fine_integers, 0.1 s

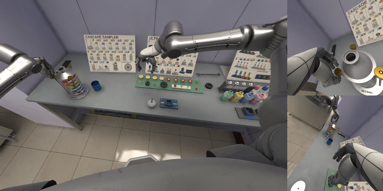R 600 -100 1072, 0 0 -100, 51 86 0, 57, tips 13 14 134, 25 88 136, 7 88 135, -11 44 71. L 721 487 1011, 0 0 -100, -97 -26 0, 31, tips 15 -27 134, 26 -74 135, 7 -74 135, -11 -44 71. Base. Camera 129 -10 1482, 58 -9 -81, -16 -99 0
60050,-9973,107207,8217,30304,-2,5737,1261,1408,13386,2543,8773,13554,701,8757,13543,-1061,4356,7113,72141,48713,101130,-24920,19066,-43,3062,1473,-2710,13383,2614,-7411,13545,670,-7374,13492,-1097,-4386,7073,0,0,0

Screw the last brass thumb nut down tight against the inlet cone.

60071,-9968,107198,8217,30296,8,5729,1248,1428,13384,2540,8756,13556,697,8683,13539,-1059,4355,7122,72149,48712,100791,-24911,19075,-28,2901,1426,-2730,13378,2514,-7211,13545,670,-7274,13492,-1100,-4403,7057,-7,7,1
